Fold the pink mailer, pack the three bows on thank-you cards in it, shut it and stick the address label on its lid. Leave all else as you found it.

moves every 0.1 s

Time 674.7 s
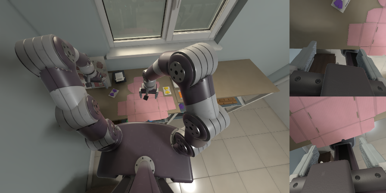C562 R504656334500600499600499494094e525546295 L417647350500600499600500494094e436544301

R501499499 L501499499
B497498506
B491492521
B485486538
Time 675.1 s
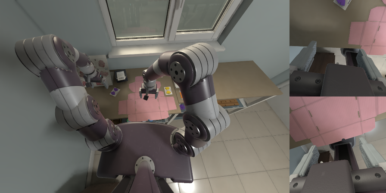C562 R504656333501600499600499494094e526545293 L417648349500600499600500494094e437544302

B481482548
B480481549
B483485539
B491492522
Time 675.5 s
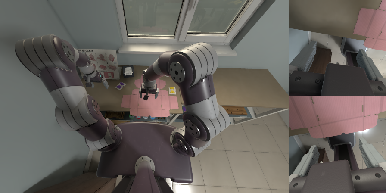C561 R503656335500600500600500494094e525545297 L416646350500600500600500494094e435544304

hold
hold
hold
hold
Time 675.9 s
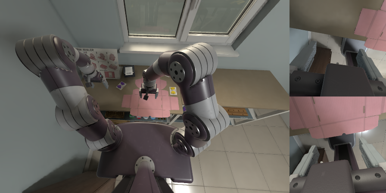C562 R504656334501600499600499494094e526546294 L417647349500600499600500494094e436544301

hold
R510507509502486502486 L524510509500500500460
R517515522504471503500 L546524524500500500460
R520519528504466503500 L555529530501500500460
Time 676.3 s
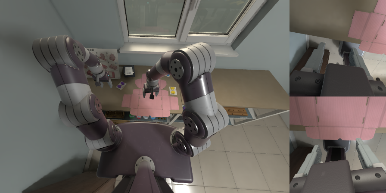C562 R508660340497600502598502522080e527547299 L429654356500600499600500494054e439547307

R520519528504465503500 L555529530501500500460
R519518526505465503500 L550530529501500500460
R516517526506466503500 L543531530501500499480
R513518526505466503500 L533533534
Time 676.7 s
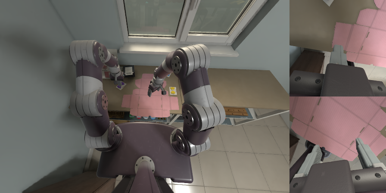C562 R514668350491600504578504562080e531554308 L446665367499600499600501495000e448557320

R512519528505465503500 L524536538502500499500
R509519530505466504500 L517537539
R507520530505466504500 L513535536
R506520529505465503500 L507521522
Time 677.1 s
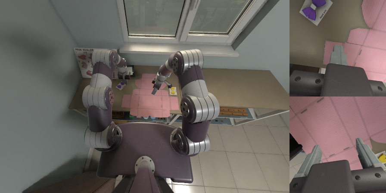C562 R519678363482598502530503595080e535565318 L455683384500600499600500495000e453575333

R505518527505468503500 L502506506
R503511516504480502500
R501503505502493501500
L500499499
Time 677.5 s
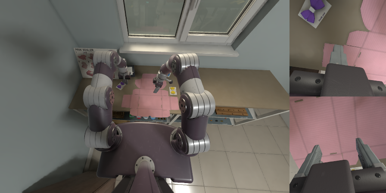C562 R519682370479598501506500600080e537573324 L455683385500600500600500495000e453577335

hold
R500500499
R500504499e500505501 L501504500e500506501
R500511499e500512501 L501511499e500513501
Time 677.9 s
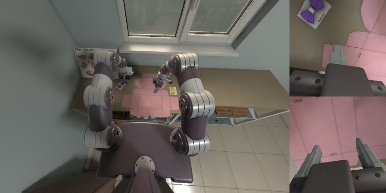C562 R519683370479598501506500600080e537572324 L455684385500600500600500495000e453577335

R500518499e500519502 L500518499e500520501
R500524499e500524502 L500524499e500524502
R500522499e500524501 L500523499e500523502
R500518500e500520501 L500518499e500520501
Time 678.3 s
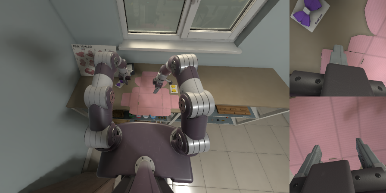C562 R519684370479598501506500600080e537573324 L455685385500600500600500495000e453578335

R501516499e500518501 L500515499e500518500
R501517498e500519501 L500516499e500519500
R500517499e500519500 L500517499e500520500
R500518500e500520501 L500518499e500521501
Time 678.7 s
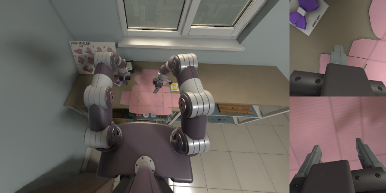C562 R519684370479598501506500600080e537573324 L455685385500600500600500495000e453578335

R500517499e500519500 L500517499e500519500
R500511499e500514498 L500511499e500515499
hold
hold
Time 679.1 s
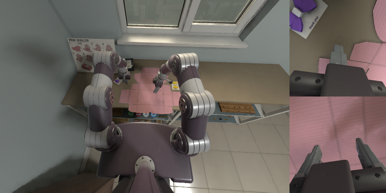C562 R519682370479598502506500600080e537573324 L455683385500600500600500495000e453578335

hold
hold
hold
R497509494 L497509494
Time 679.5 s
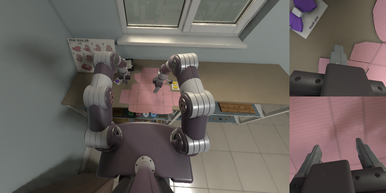C562 R519683370479598502506500600080e537573324 L455684385500600500600500495000e453578335

R493518489 L494517490
R494514491 L495513492
L498503497
hold
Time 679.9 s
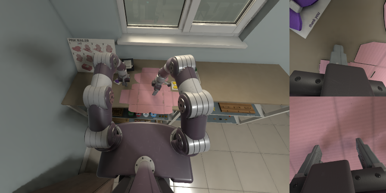C562 R517688367479598501506500600080e536575325 L453689382500600500600500495000e452580335

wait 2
R500499499
L500499499
R500498498
hold
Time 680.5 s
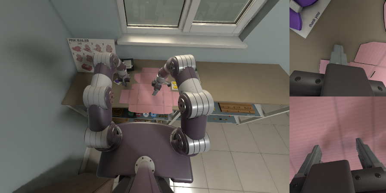C562 R517687367479598502506500600080e535575324 L453688383500600500600500495000e452580335

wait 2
R500500499
R500502499
R500503499
R500503499
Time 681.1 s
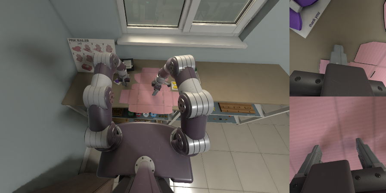C562 R517688367479598501506500600080e535576325 L453688383500600500600500495000e452580335

R500503499
R500503499
R501503499
R501503499
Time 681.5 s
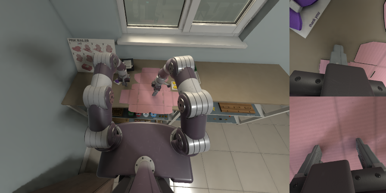C562 R517690367479598501506500600080e535577325 L453688383500600500600500495000e452580335

R500502499
R500503499
hold
hold
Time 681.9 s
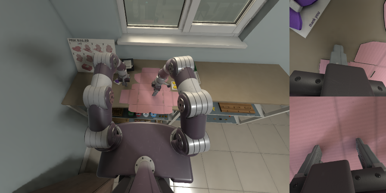C562 R517690367479598501506500600080e535578326 L453688383500600500600500495000e452580336

R498503500
R494502502
R490502504
R489503504
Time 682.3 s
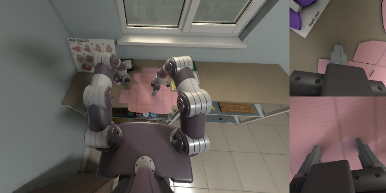C562 R515690368479598501506501600080e534578326 L453688383500600500600500495000e452580336

R489503504
R489503504
R489503504
R488503504
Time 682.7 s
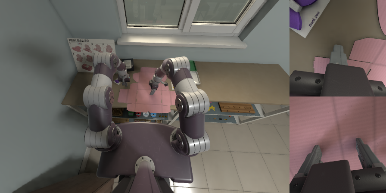C562 R511690370480598501506501600079e531579327 L453688383500600500600500495000e452580336

R490503503
hold
hold
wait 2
R499505499
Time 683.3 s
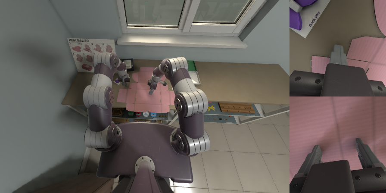C562 R509690371480598501506500600080e530580327 L453688383500600500600500495000e452580336

R499508498
R499510497
R498512496
L500499500
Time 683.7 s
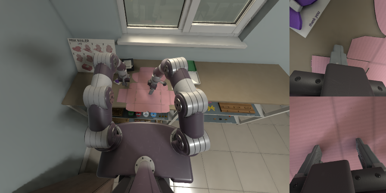C562 R509690371480598501506500600080e530580328 L453689383500600500600500495000e452580336

hold
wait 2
R499513496 L501500500
L503500499
L504501499
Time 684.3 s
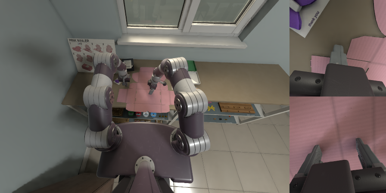C562 R510690371480598501506500600080e530580328 L454689383500600500600500495000e453580336

L505501499
L503502500
L501503500
L501504500
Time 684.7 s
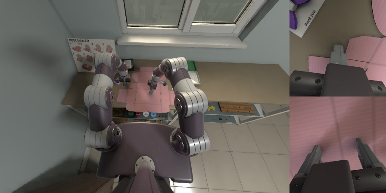C562 R509690371480598501506500600080e530580328 L455690383500600500600500495000e453581337

L501503500
L500503500
L500504500
L500504499
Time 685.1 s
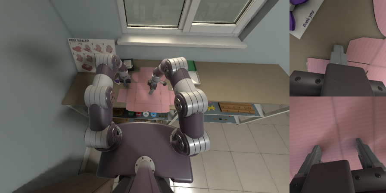C562 R509690371480598501506500600080e530580328 L455691383500600500600500495000e453582337

L500504499
L500500500
hold
hold
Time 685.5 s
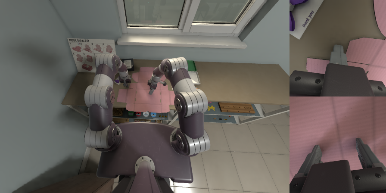C562 R509690371480598501506500600080e530580328 L455692383500600500600500495000e453582337

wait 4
L501499499
L502499499
L503499500
L503499500
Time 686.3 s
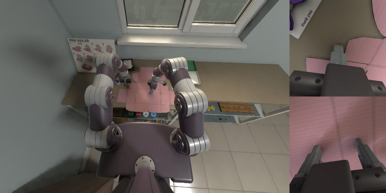C562 R509690371480598501506500600080e530580328 L456691383500600500600500495000e454582337

L503500500
L503500500
L503500500
L503499499
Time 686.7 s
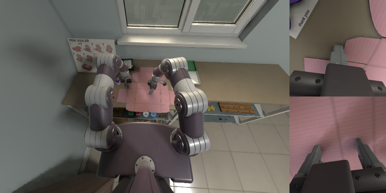C562 R509690371480598501506500600080e530580328 L457691383500600500600500495000e455582337

L503499499
L503500500
L502500500
L502500500
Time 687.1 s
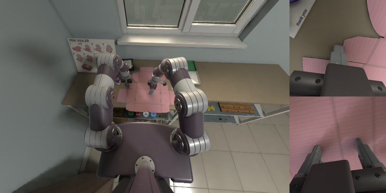C562 R509690371480598501506500600080e530580328 L458691383500600500600500495000e455582337

L503500500
L500499500
hold
hold
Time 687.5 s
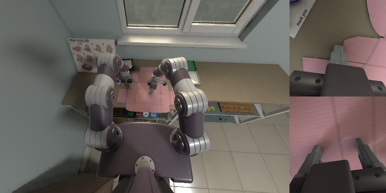C562 R509690371480598501506500600080e530580328 L458691383500600500600500494000e455582337

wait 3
L502501499500501500500
L503501499
L503499499
L503496499
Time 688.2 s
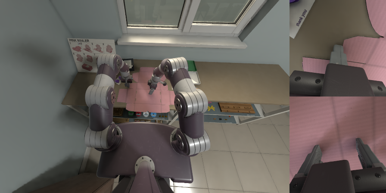C562 R510690371480598501506500600080e531580328 L458691383500600501600500494000e456582337

L503492499
L504489499
L504489499
L504491499
